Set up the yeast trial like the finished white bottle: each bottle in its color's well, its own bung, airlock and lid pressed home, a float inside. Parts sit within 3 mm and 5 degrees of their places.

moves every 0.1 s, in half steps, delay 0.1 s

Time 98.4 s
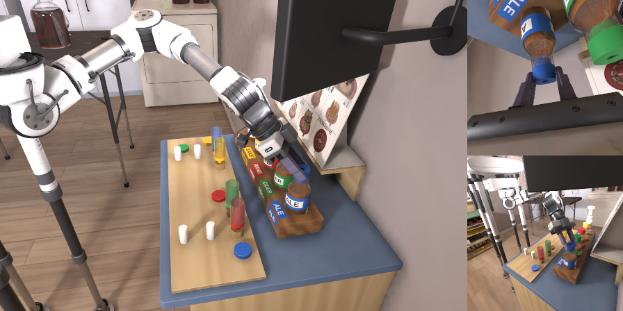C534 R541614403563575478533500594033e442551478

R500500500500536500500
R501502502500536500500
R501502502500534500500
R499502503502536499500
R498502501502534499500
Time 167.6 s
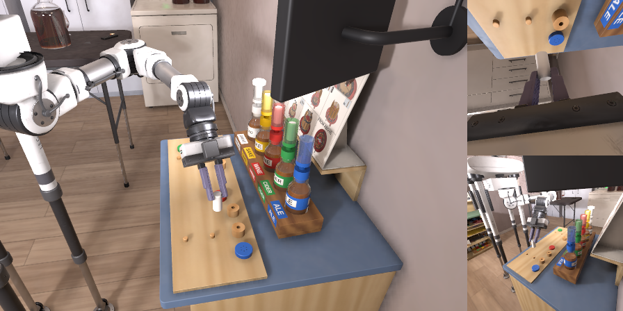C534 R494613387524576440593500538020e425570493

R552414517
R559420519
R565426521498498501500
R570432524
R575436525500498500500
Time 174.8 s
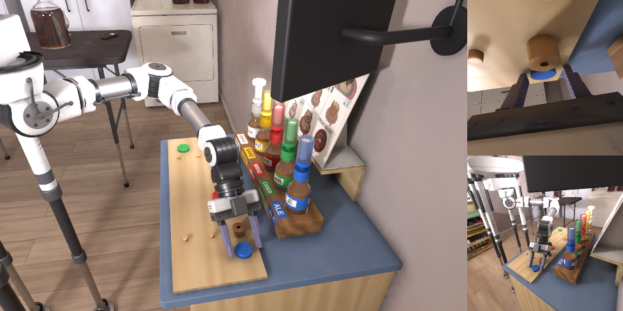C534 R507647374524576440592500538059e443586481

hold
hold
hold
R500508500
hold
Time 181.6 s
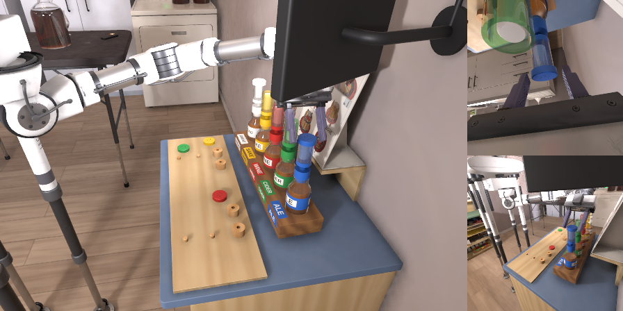C534 R541591402509576435599500514055e454568471

hold
R496474501
R490448503503500501504
R470452512511502503500
R449474518521504502500
R431500526528504504500
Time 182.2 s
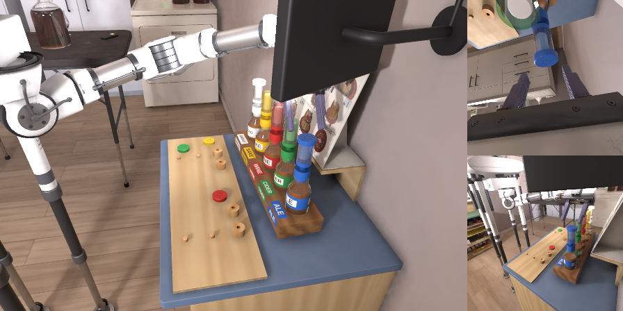C534 R536583404508580440599500514059e452561472

R420520532533504504500
R418534532535506504500e451460532
R418542532533506504500e453466530
R422550531533506504500
R426554530530506503500
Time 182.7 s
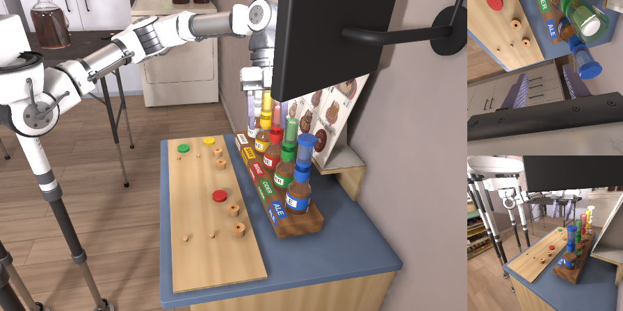C534 R515590412503594466600500509059e439552481

R431564528528504504500
R437570526528504502500
R447580523523504501500
R454586519520502502500
R463592516515502501500
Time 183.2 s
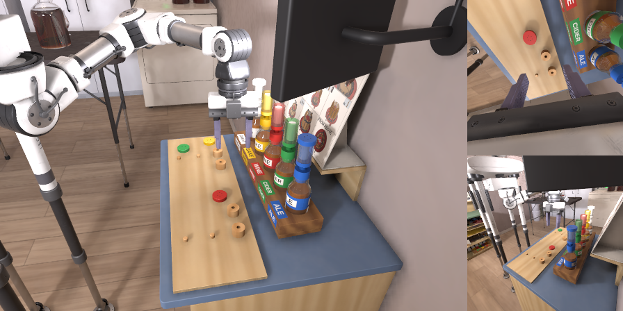C534 R497610419501600490600500505059e431551486

R473596513513502500500
R480600509509502501500
R487598504506500500500
R493584504
R497562503
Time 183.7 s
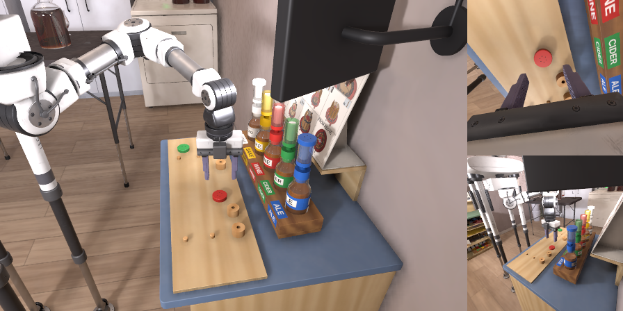C534 R491636421500600500600500504059e433560487

R498534501
hold
hold
hold
hold
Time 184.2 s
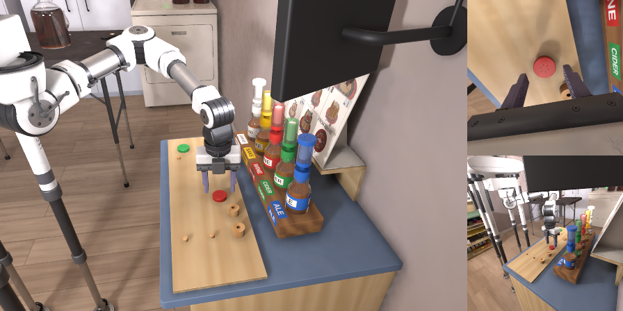C534 R490642421500600500600500504059e433562487

R502518506
R504536511
R503540510501500502500
R501532504
R499518498
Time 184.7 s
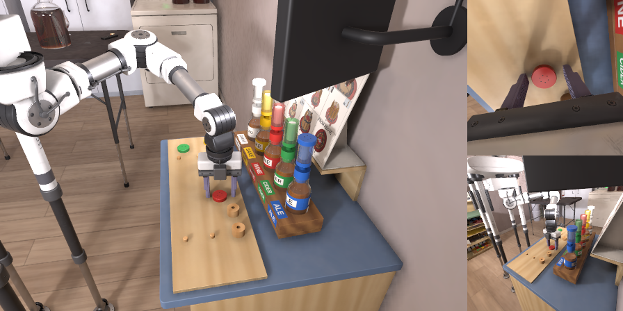C534 R491649423500600500600500504059e434565487

R499510498500502500477
hold
hold
hold
hold
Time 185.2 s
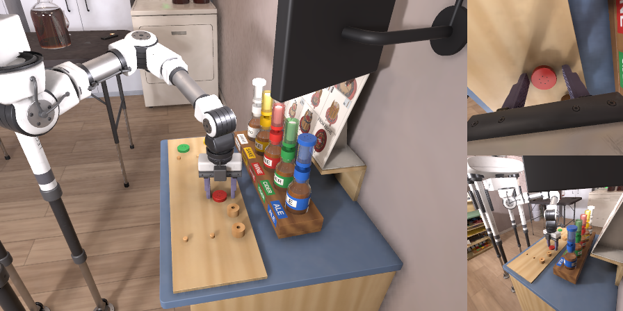C534 R491649423499600500600501503042e434566487

hold
hold
hold
R502482499500500500495
R502452499
R503418501
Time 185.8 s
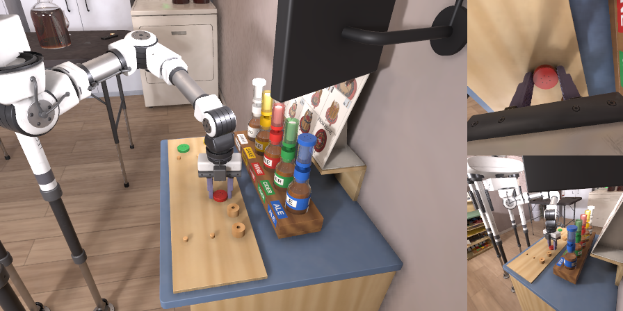C534 R491646423499600500600501503040e434563487

R506400505
R511394507
R518396509500500500500
R523398514
R531400518
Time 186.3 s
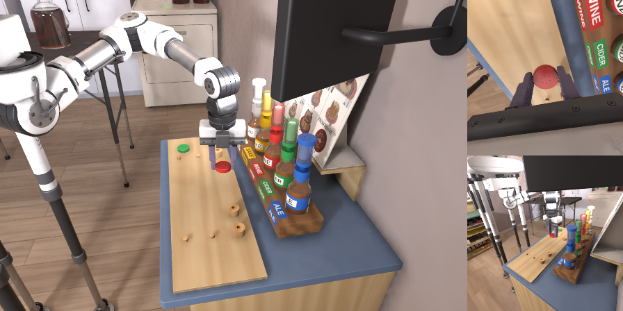C534 R494619425500600500600500503040e430550486

R538406521
R546412527
R556420532
R564428536
R572436540
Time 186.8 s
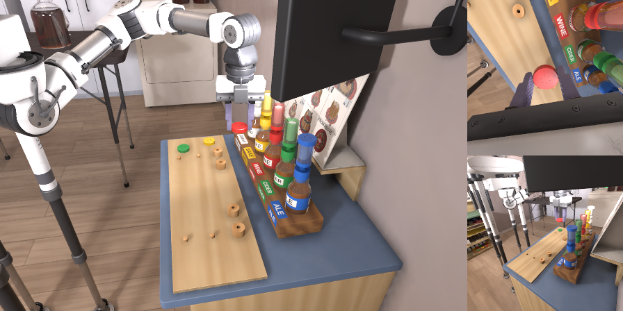C534 R505597432500600500600500503040e432543482

R575444543
R575452545
R573462544
R557488534
R539512523
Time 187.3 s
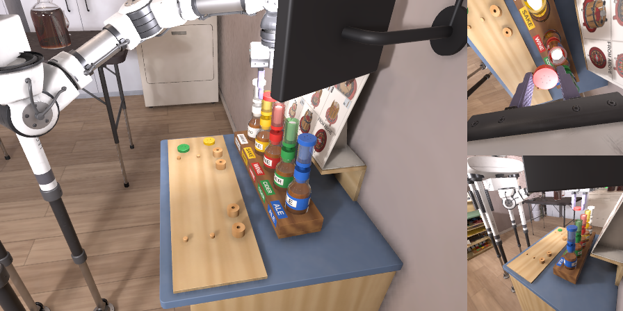C534 R527581444499600500600501503040e445541471

R519516513
hold
R500502500
hold
hold
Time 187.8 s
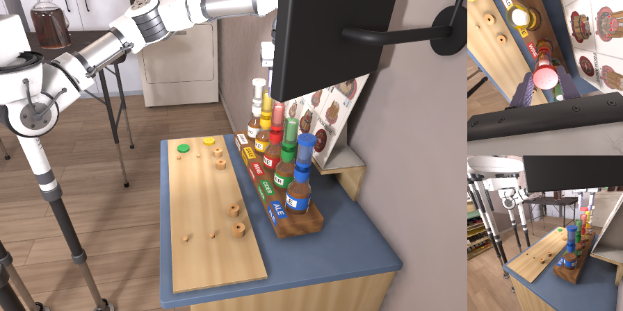C534 R530584447500600500600500503040e446542470

hold
R499516503500500500504
R495532504
R497534503
R499528503
R500518500
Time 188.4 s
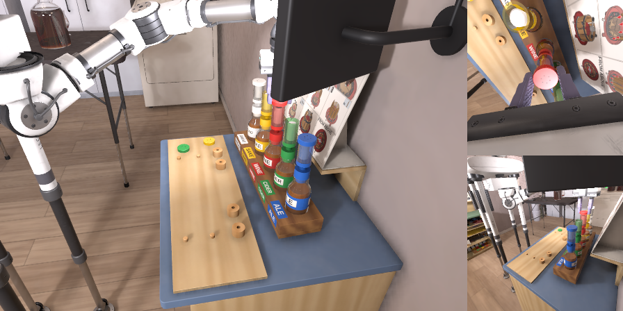C534 R530590447500600500600500503040e445545473

R500514500
R500516500
R500524500
R500532500
R503536501
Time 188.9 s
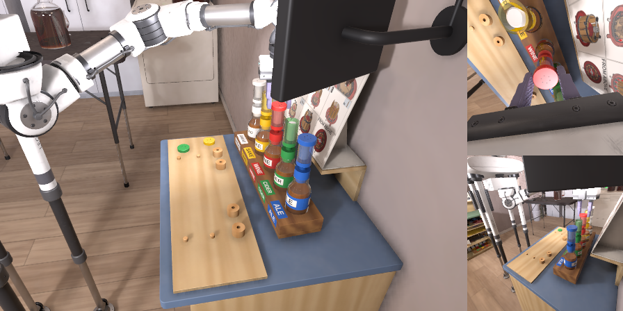C534 R529592447501600500600499503040e445546473

R503536501499500503500
hold
hold
hold
R502512499501500502490
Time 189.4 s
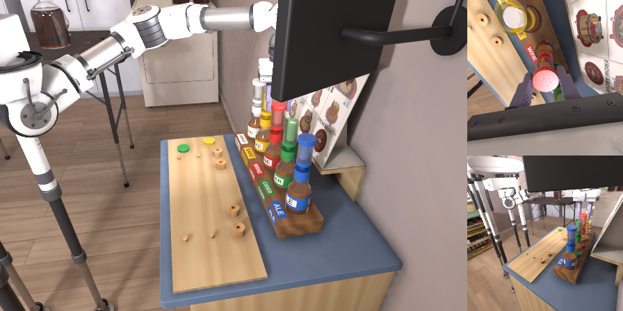C534 R529594447501600500600499503040e445547474

R502502499501500502515
R502500499
hold
R500500500
hold
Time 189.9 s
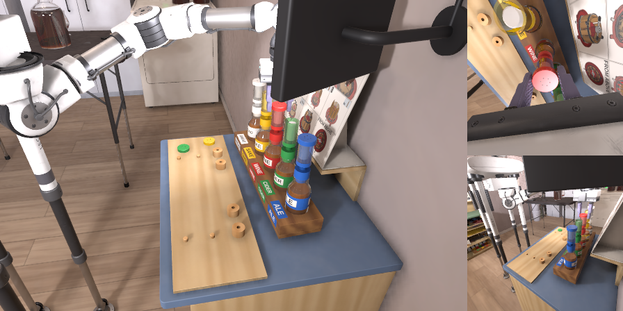C534 R530594447500600500600500503054e445547474

hold
hold
hold
hold
R498472501
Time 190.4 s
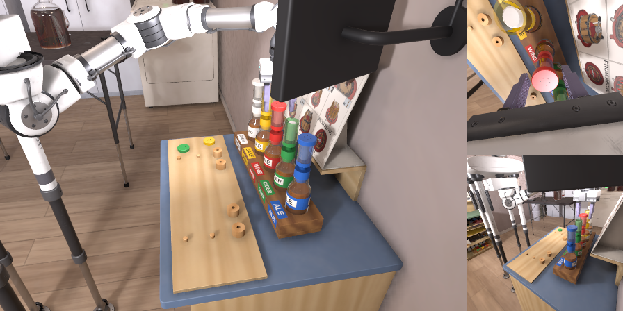C534 R530594447500600500600500503055e445547474

R495446504500500500504
R480440517
R463454535
R445470553
R434486563
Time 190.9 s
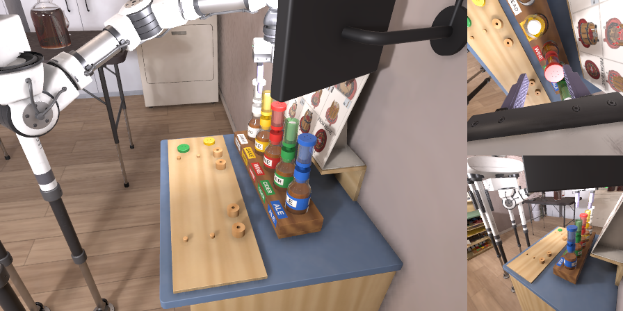C534 R522581454500600500600500503059e438541477

R429498567
R429506569
R429514569
R429520569
R431528566
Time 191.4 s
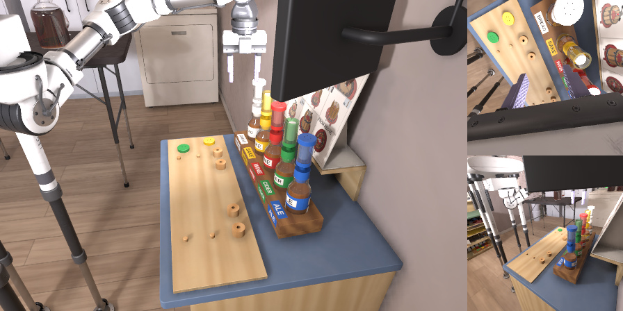C534 R502583472500600500600500503059e417542489

R434538563
R441550559
R445562553
R454574546
R460582540
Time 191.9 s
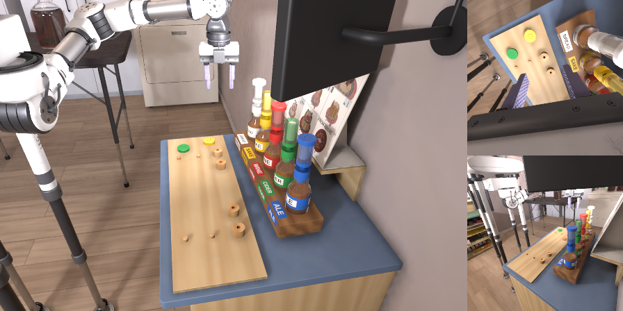C534 R488596486500600499600500503059e401548496

R468588531
R474592525
R481594519
R484596516502498499500
R489598512
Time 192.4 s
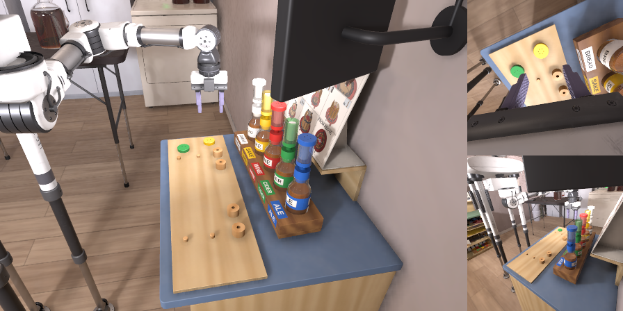C534 R480623493500600500600500503059e391563501

R494596508
R497580503
R498558501
R498530501
hold
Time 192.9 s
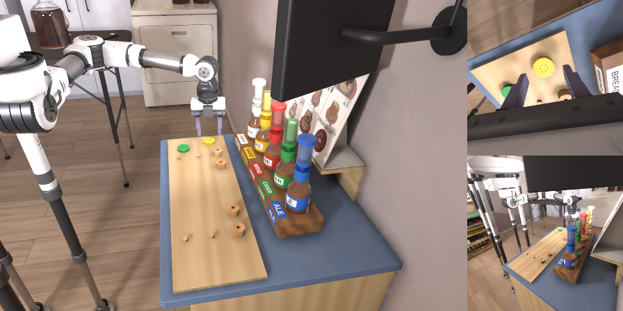C534 R479642494500600500600500504059e390572501

R500500500
hold
R501502502
R501516504
R499530504
R499534503
R500530500
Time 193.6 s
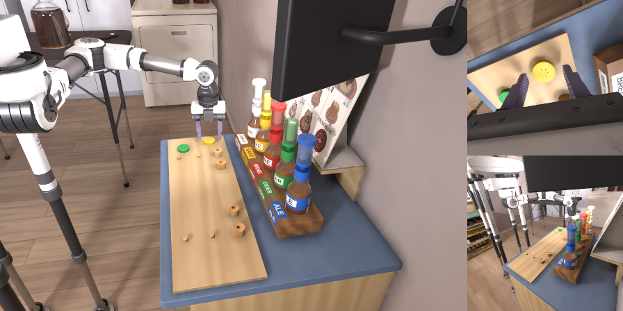C534 R479646495500600500600500504059e390575501

R500518500
R500506500
hold
R500504500500500500478
hold
hold
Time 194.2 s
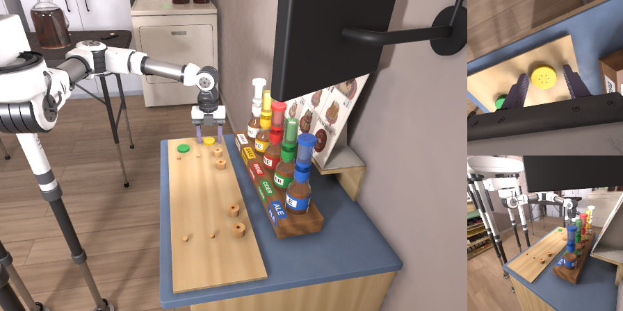C534 R479649495500600500600500504059e391576501

hold
hold
hold
hold
hold
R502504499500500500495
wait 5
R502480499
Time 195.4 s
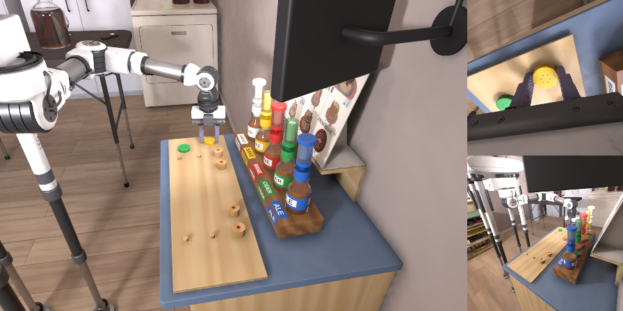C534 R478649495500600500600500504040e391576501

R502452499
R505424496
R508408493
R513402489
R519404488
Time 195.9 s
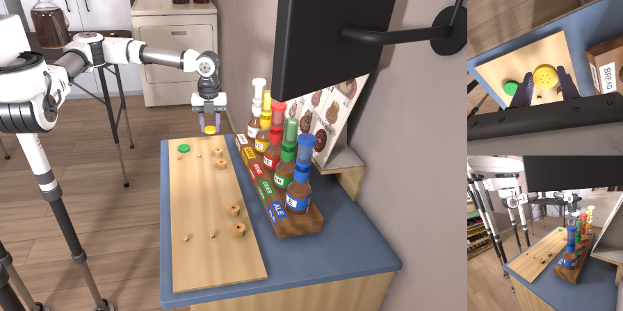C534 R480632494500600500600500504040e392565501

R528408483
R535410478
R540416475500502500500
R547420470
R554426466
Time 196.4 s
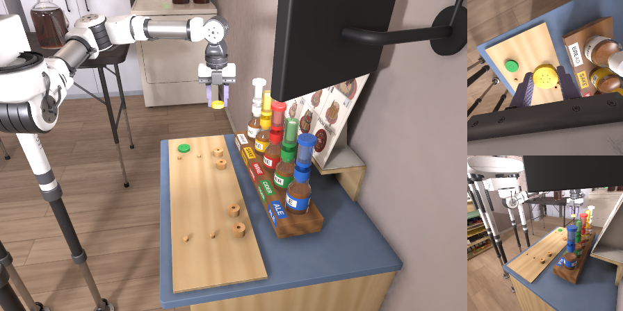C534 R489607489500600500600500503040e402553497

R560432464
R565440460
R570446457
R572448456
R572452456
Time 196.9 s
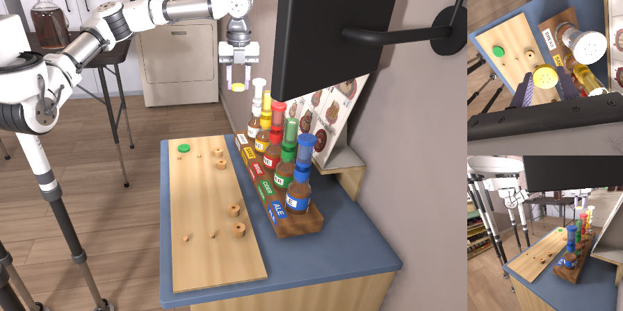C534 R507590479499600500600501503040e422546489

R570460457499500498500
R567472460
R551496469
R534516481
R517516493
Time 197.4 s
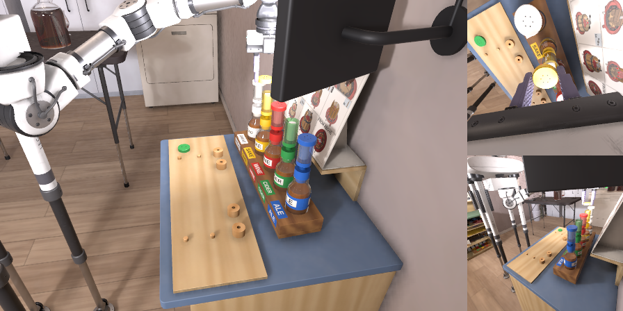C534 R524583469500600500600500503040e438544479

hold
hold
hold
R496512501500500500504
R492522502
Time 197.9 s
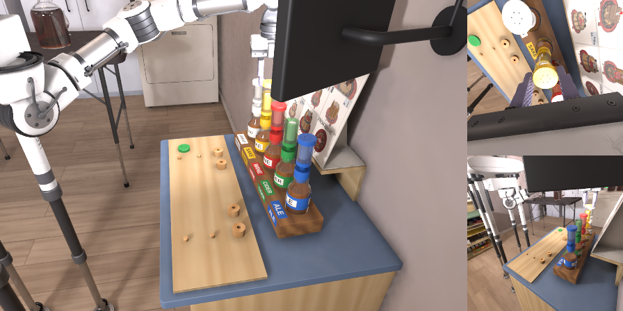C534 R525585468500600500600500503040e438545479

R494528502
R498526501
R500520500
R500514500
R500522500
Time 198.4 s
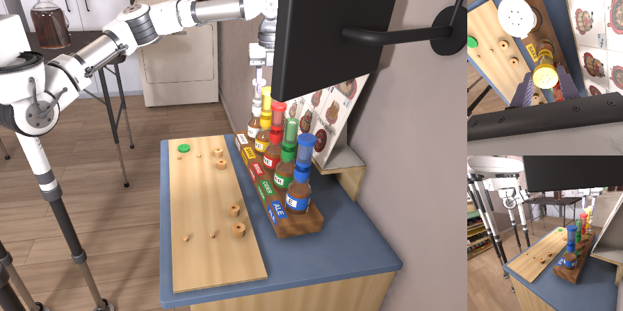C534 R524590468501600500600499503040e436547481

R500532500
R500538500499500504500
R500534500
R500528500
hold
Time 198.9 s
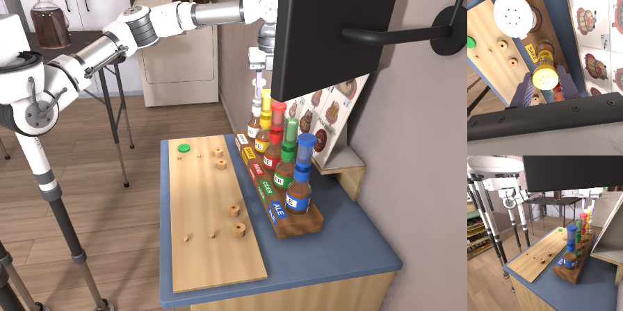C534 R524593468501600500600499503040e437549481

R501526502
hold
hold
hold
R500508500499500503490
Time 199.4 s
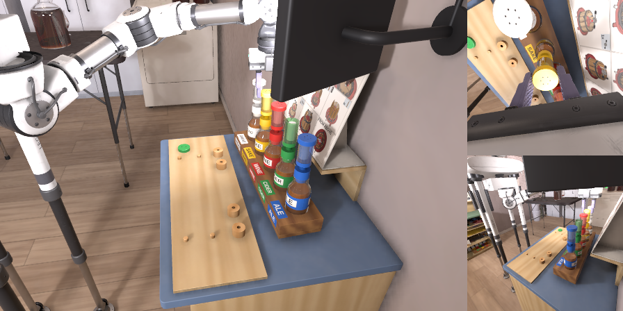C534 R524593468501600500600499503040e437549481

R502496499
R502494499
R502494499
R500496500
R500500500
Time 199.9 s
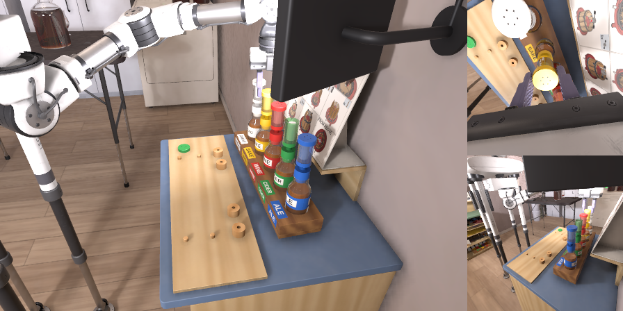C534 R524593468500600500600500503039e437549481

hold
R500498500500500500516
hold
hold
hold
hold
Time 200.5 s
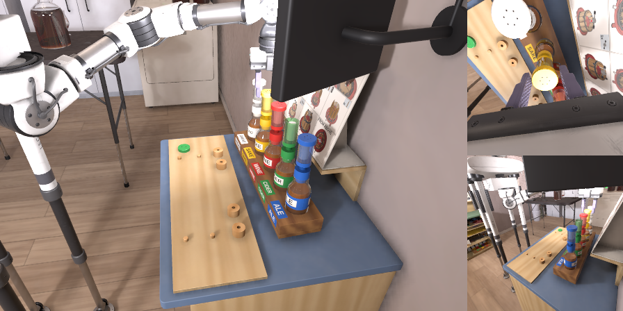C534 R524593468500600500600500503055e437548481

hold
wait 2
R500470500
R497440499500500500503
R484438501500502500500
R466460506
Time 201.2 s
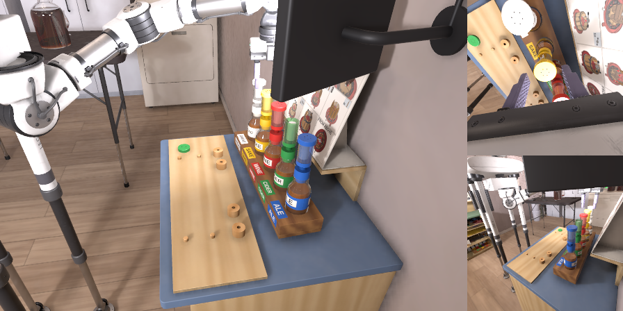C534 R523583468500600500600500503055e437544479

R442490516500504500500
R419514522500506500500
R406532521501508502500
R404540522501508502500
R407546523500506500500
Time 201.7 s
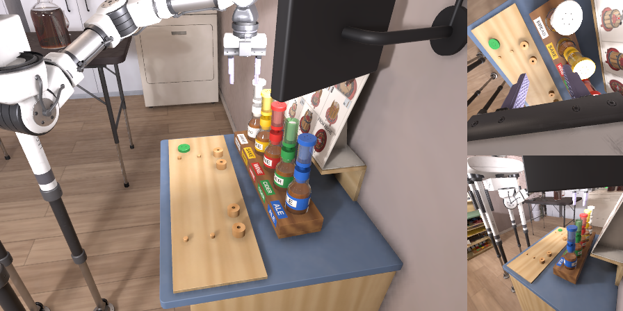C534 R502587473500600500600500497058e416545491

R407548523500506500500
R404546522501508502500
R406546521499508503500
R409548523499506503500
R410554522500506500500e404526509
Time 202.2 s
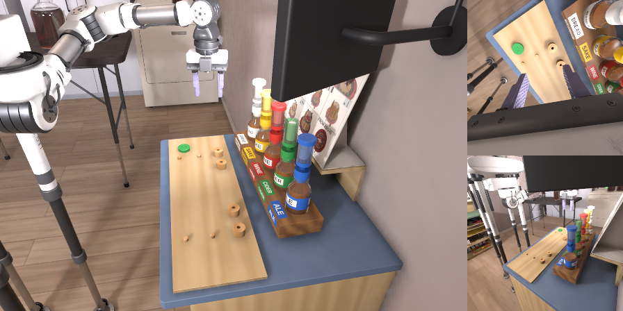C534 R476600479500600500600500491058e390552498

R418564520500506500500
R428576517501504502500
R444588514501504502500
R461596510
R479602507
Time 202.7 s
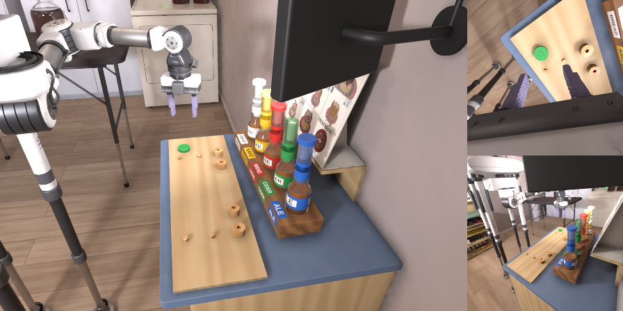C534 R458622482500600500599500486058e371563499

R491602505
R497588503
R500564500
R500534500
hold
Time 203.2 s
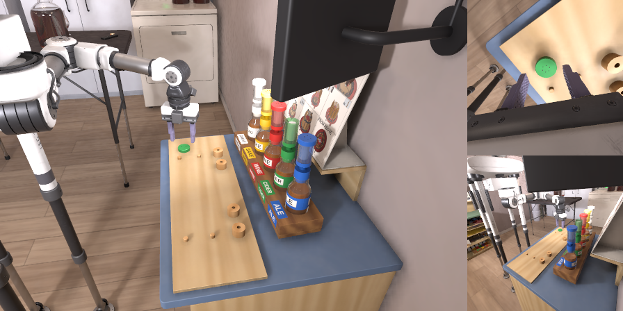C534 R457642483500600500599500486058e370573500

R500500500
hold
R500502500
R503516501
R504530501
R504536501
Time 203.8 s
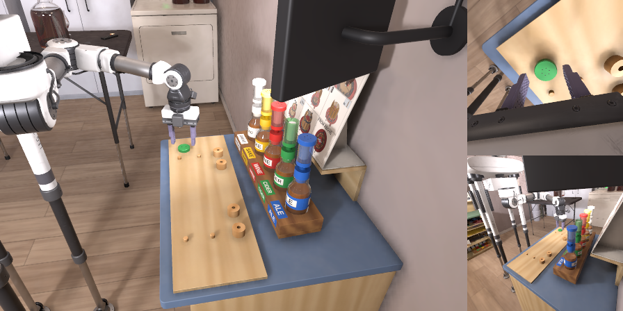C534 R458645483500600500599500486058e371574500

R502530499
R500518500
hold
R500504500500502500478
hold
